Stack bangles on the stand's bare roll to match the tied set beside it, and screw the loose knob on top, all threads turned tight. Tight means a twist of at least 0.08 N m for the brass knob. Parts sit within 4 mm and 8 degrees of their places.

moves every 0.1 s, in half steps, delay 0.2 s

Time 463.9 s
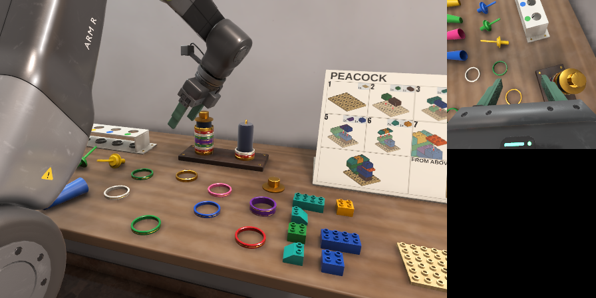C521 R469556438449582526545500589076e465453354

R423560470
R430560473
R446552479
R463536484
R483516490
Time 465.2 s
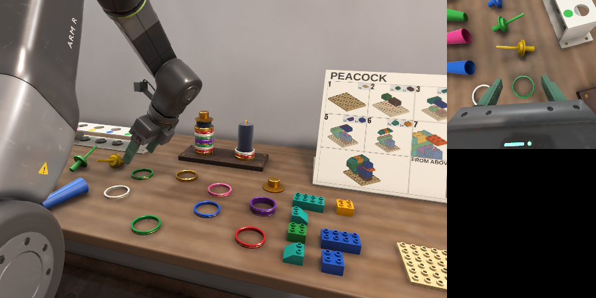C521 R448573430449582526545500589076e457454357

hold
R500512498
R500528498
R500542498
R500546498
R500540498
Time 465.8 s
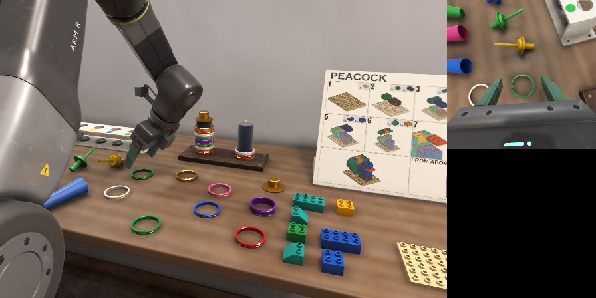C521 R448579430449582526545500589076e458457361

R502526498500500500500
R500512498
hold
hold
R500498498500500500475
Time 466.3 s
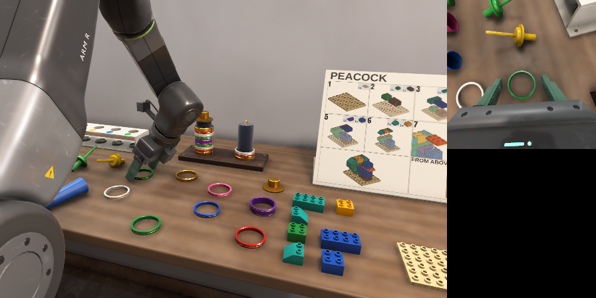C521 R448585430449582526545500589076e459460365

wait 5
R500498498500500500494
hold
hold
R502478500
R508452501
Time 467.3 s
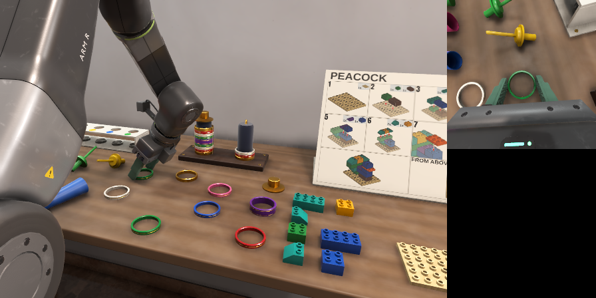C521 R448585430449582526545500589055e459460365

R522424506
R535408511
R545400514
R553400515
R564410520
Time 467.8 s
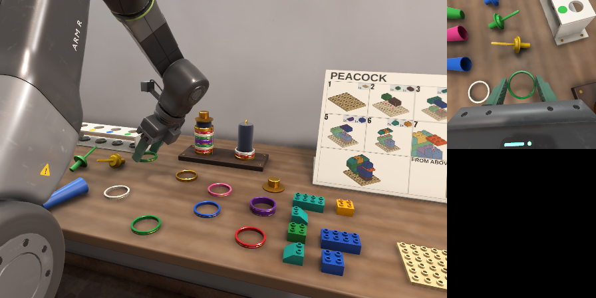C521 R453568432449582526545500589055e460453354

R576424526
R587442531
R595456533
R603472534
R605486534
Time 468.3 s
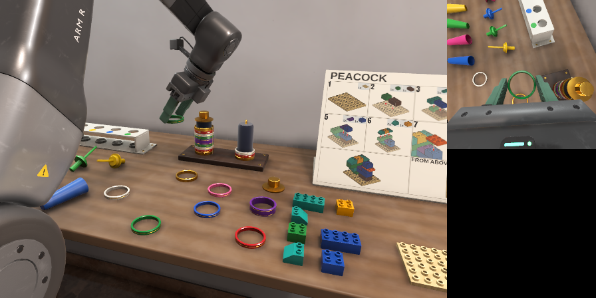C521 R473548439449582526545500589055e468453353

R605496534
R605502534
R603510534
R597516534
R572524525
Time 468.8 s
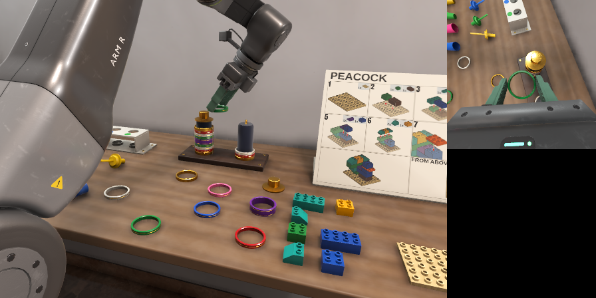C521 R502546449449582525545501589055e483466364

R543528514
R518518506
R504506500
hold
hold
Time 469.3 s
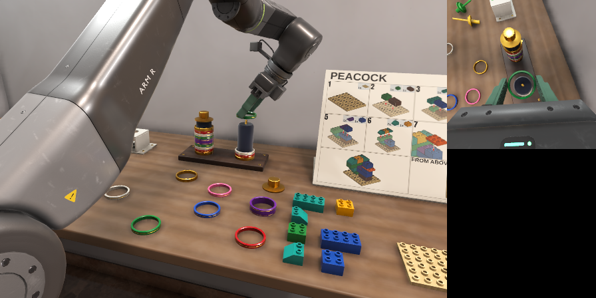C521 R516551454449582526545500589055e490475369

hold
hold
hold
R496498498
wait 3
R498516500
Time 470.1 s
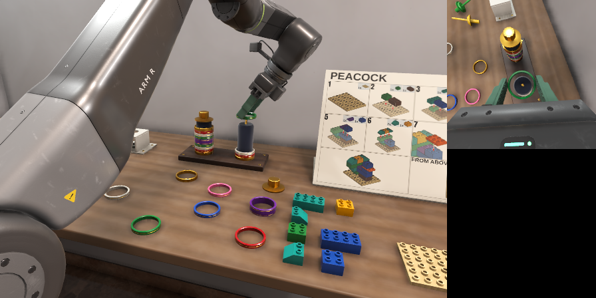C521 R516551454449582526545500589055e490474369

R500538500
R500554498
R500560498
R498566498
R498568498
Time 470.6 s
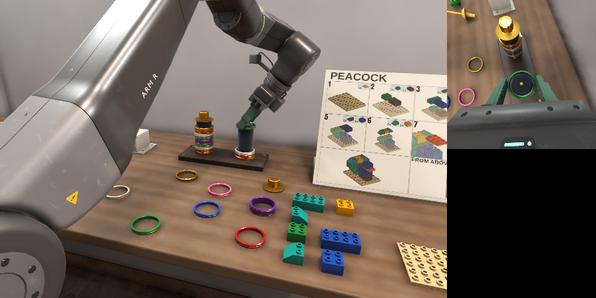C521 R516562454449582526545500589055e491478371

R498556500
R498540498
R498518498
R498504498
hold
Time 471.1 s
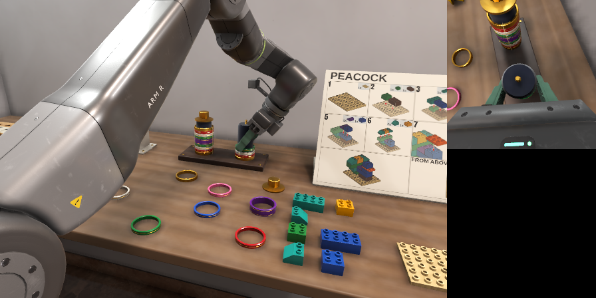C521 R516575454449582526545500589055e493483375

hold
R498498500500500500513
hold
hold
hold
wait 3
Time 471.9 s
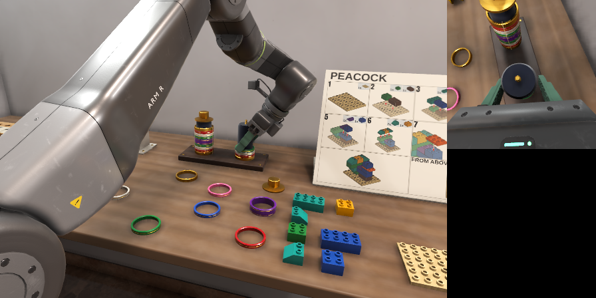C521 R516575454449582526545500589068e493483375

hold
R500478498500500500508
R500452498
R498420498
R498400498
R499398488
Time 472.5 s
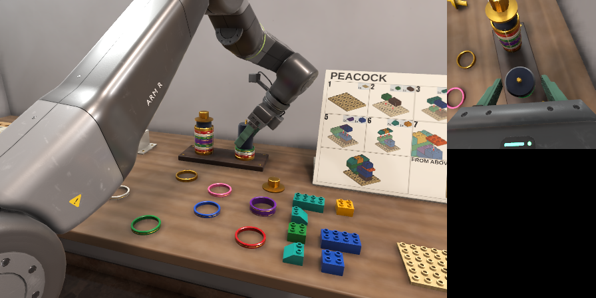C521 R516566454449582526545500589076e492479372

R501414474
R504462440
R505510410
R506534394
R508540394
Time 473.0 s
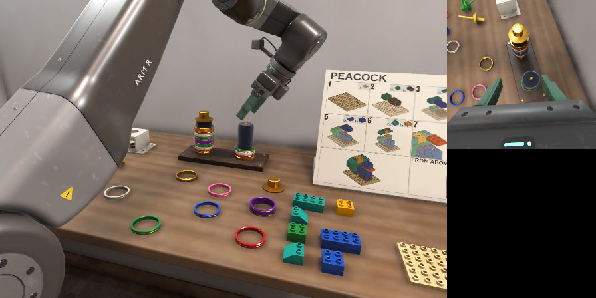C521 R517552439449582526545500589076e490468362

R508542396
R506544396
R506544396
R508542396
R508542398
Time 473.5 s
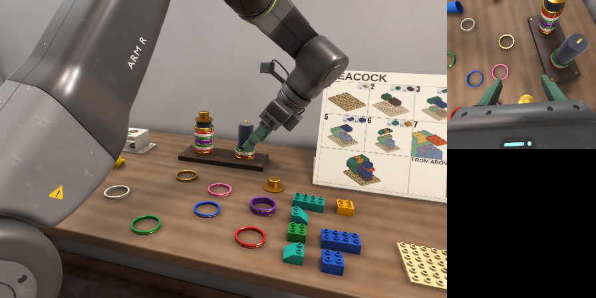C521 R520564412449582526545500589076e492460350

R506540402
R504534420
R501524444
R501512472
R499502490
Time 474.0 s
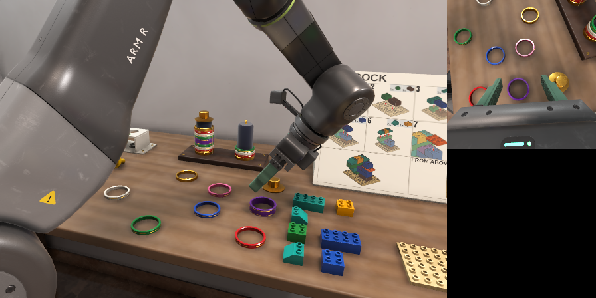C521 R521573392449582526545500589076e496458343

hold
hold
R496512500
R496526500
R496540500
R496548500
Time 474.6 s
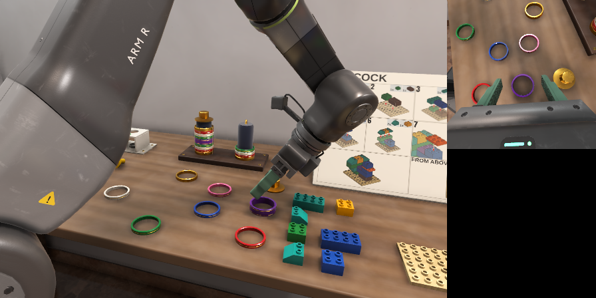C521 R521575391449582525545501589076e497459343

R496540500
R498526500
R498512498
hold
hold
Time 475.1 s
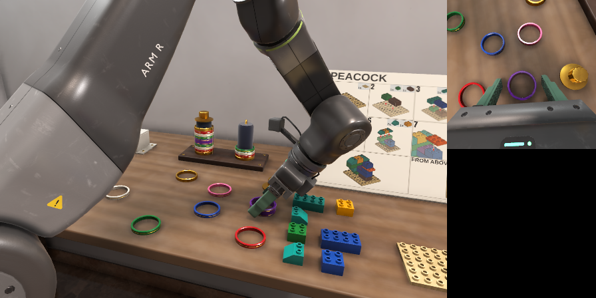C521 R521585391448582525545501589076e501463347

R498498500502500500474
hold
hold
R498498498
hold
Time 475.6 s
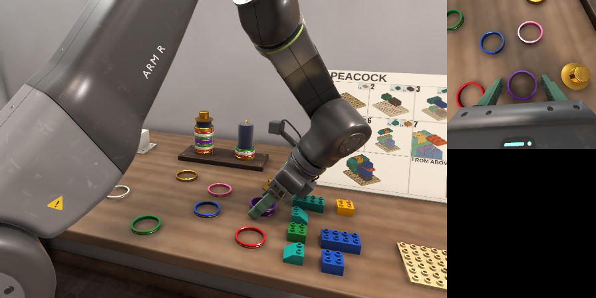C521 R521585391448582526545500589071e501464347

hold
hold
R498498500500500498495
hold
hold
hold
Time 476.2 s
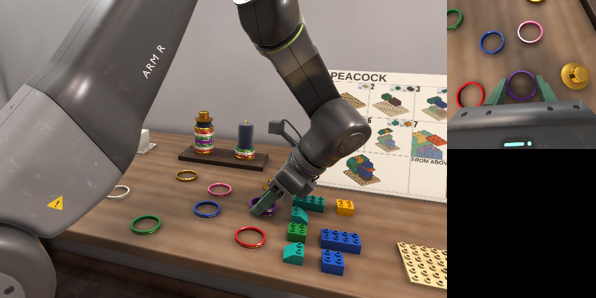C521 R521585391449582526545500589055e501463347

R498478500
R498456504
R496430516
R497412530
R496404538
R494404544
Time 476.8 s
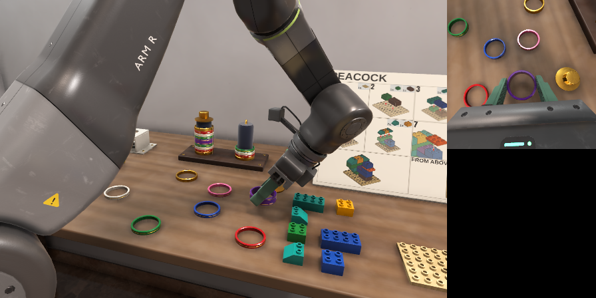C521 R521574394449582526545500589055e495458343

R493410554500500502500
R494420566
R492436580
R489450589
R488468597
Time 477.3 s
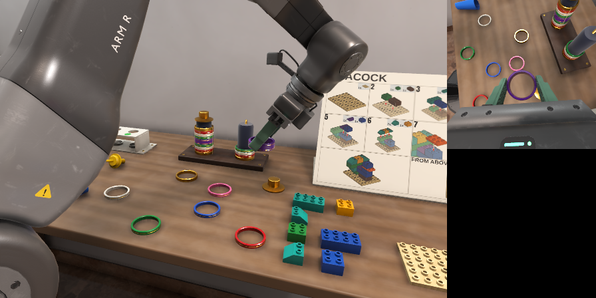C521 R520551408449582525545500589055e488454344

R490480602
R490492604
R490500604
R490510600
R491518592
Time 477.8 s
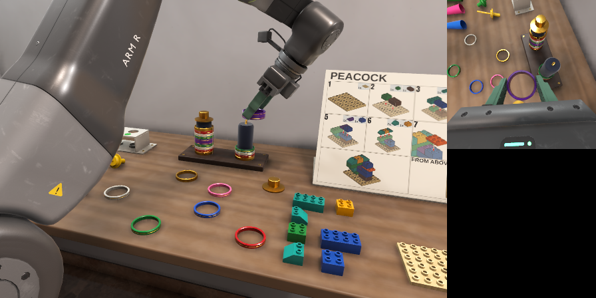C521 R517545438448582525545501589055e488464358

R493526568
R496528540
R496516516
R498504502
hold
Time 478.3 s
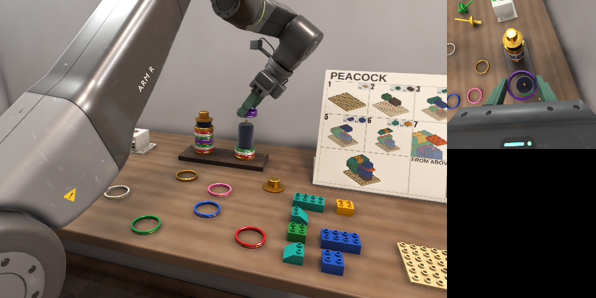C521 R516551454448582526545500589055e490474369

hold
R500516498
R502534498
R500550498
R500554500
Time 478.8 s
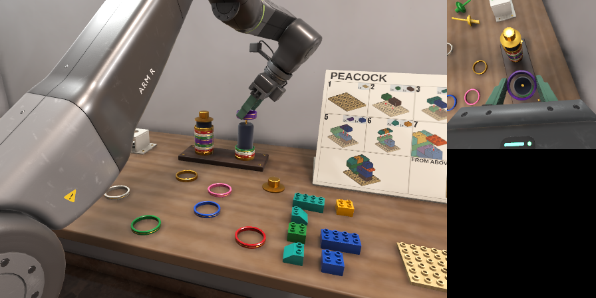C521 R516554454449582526545500589055e491476370

R498560500
R498564498
R498552498
R498536498
R498516498
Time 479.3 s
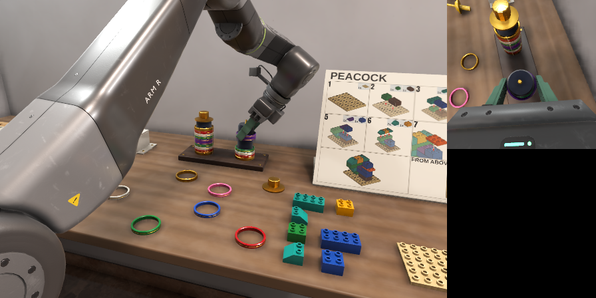C521 R516570454448582526545500589055e493481374

hold
hold
R498500500500500500513
hold
hold
hold
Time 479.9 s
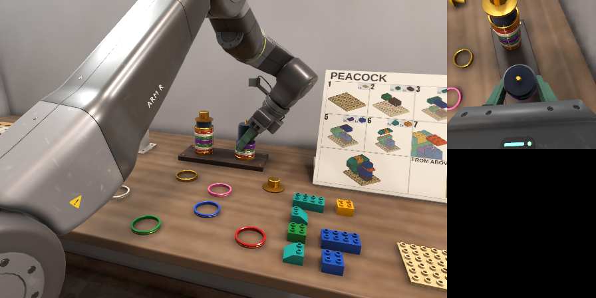C521 R516573454448582526545500589065e493482374

R498498498
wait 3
R498478498500500500508
R498456500
R496426500
R490412499500498500500
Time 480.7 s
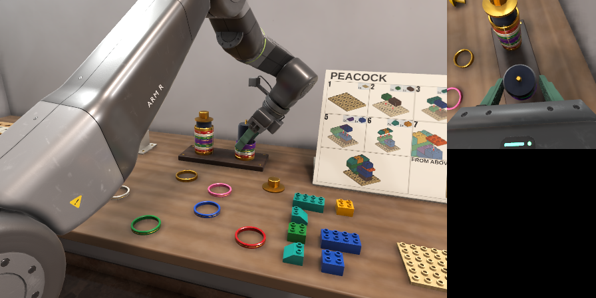C521 R516570454448582526545500589068e493480373

R470418499500496498500
R446440495500494500500
R431466467500490500500
R430486435500490500500
R434496415500490500500
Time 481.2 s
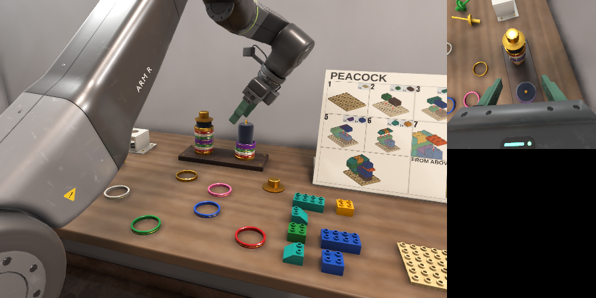C521 R508552453448582524542500591076e485470367

R436502411500490500500
R443508410500488500500
R447512410498488500500
R449518409498490500500
R449522409500490500500
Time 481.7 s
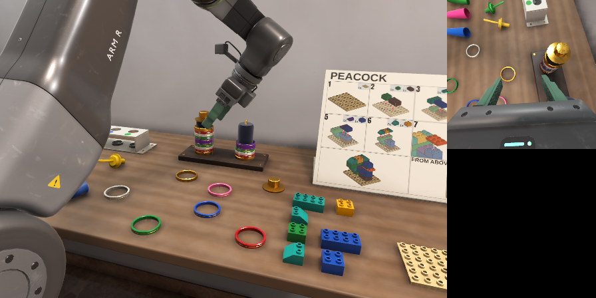C521 R491553431446582519533500594076e476455353

R451526409500490500500
R453528409498490500500
R455532409498490500500
R455534409500488500500
R457534409500488500500
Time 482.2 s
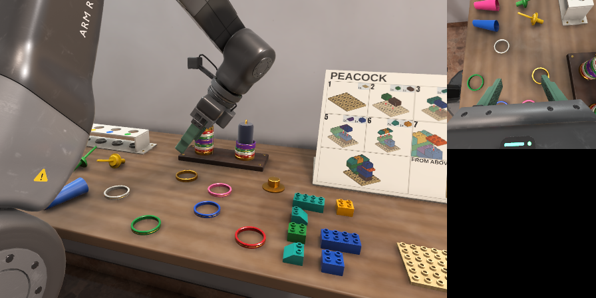C521 R478560406445582514524500597076e470448342

R457534409500490500500
R458536412500490500500
R460534416498490500500
R468526433498492500500
R477518451
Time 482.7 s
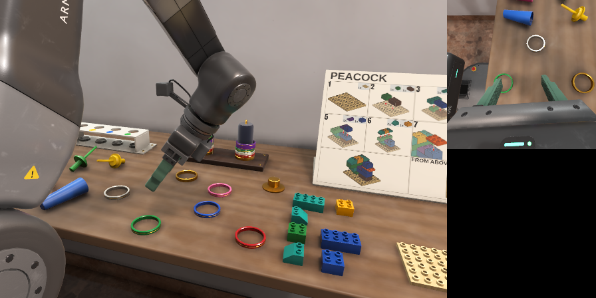C521 R467570382443582509515500599076e466444336

R488510475500498500500
hold
hold
hold
hold
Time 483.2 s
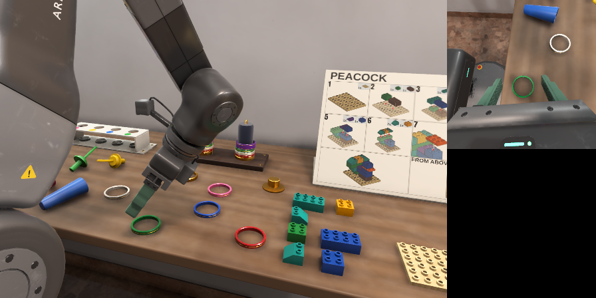C521 R463573374443582507512500599076e466444335

hold
R500500500
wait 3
R500512500
R500528498
R500542498
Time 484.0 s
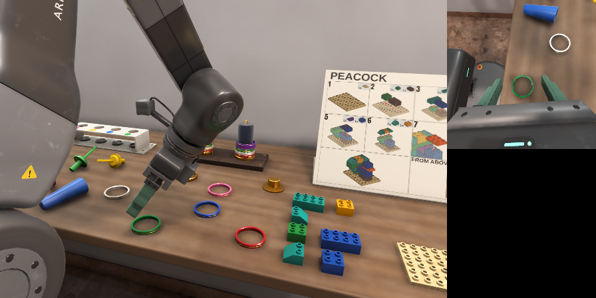C521 R463575374443582507512500599076e466445336

R498548498
R498542500
R500528500
R500512498
hold
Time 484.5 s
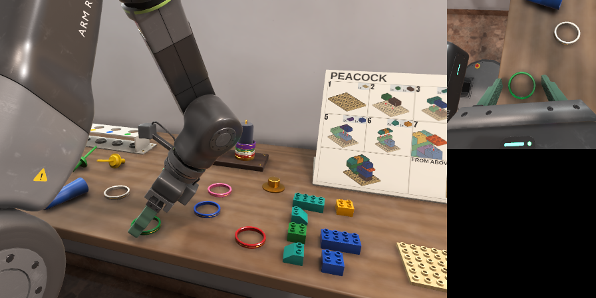C521 R463585374443582506512500599076e471450346

hold
R498498500500500500475
hold
hold
R500500498
hold
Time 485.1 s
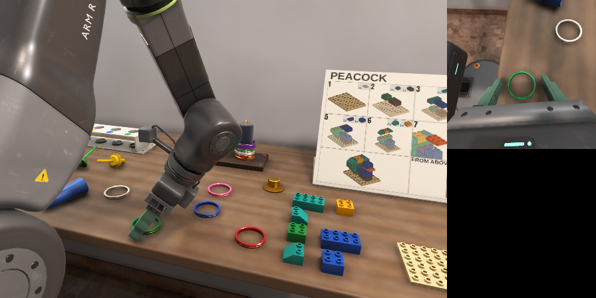C521 R463585374443582506512500599076e471450346

hold
hold
R498500498500500500495
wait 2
R500500500
R500496500
R502480502
R505458507
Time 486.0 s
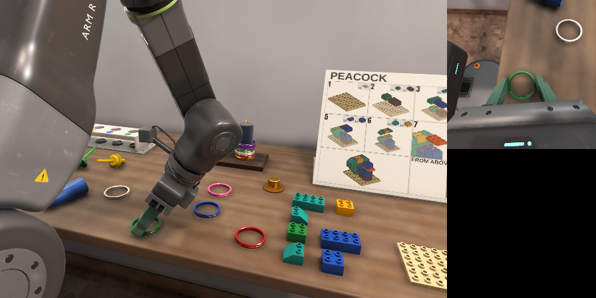C521 R463585374443582506512500599054e472450346

R514432521500504500500
R523414536500506500500
R530408545500508500500
R533410551500510500500
R538418560500510500500
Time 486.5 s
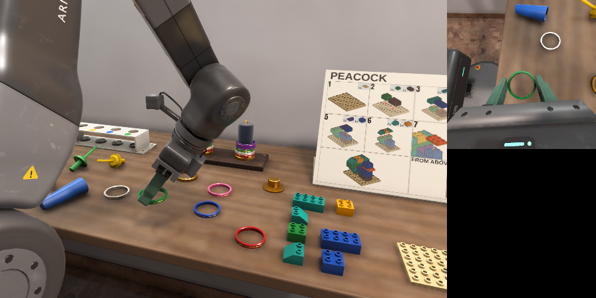C521 R468567381443582509516500599054e466444333

R544428567502510500500
R551442575502510500500
R554454582500510502500
R556466586500510502500
R558476588500510500500
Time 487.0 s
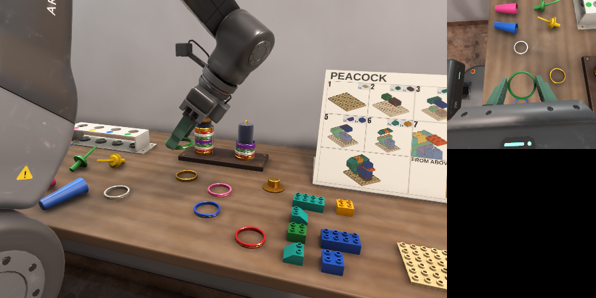C521 R480549400444582514525500597054e467444334

R559484590502510498500
R559490590502510500500
R559496590502510500500
R559500590500510500500
R559502590500510500500
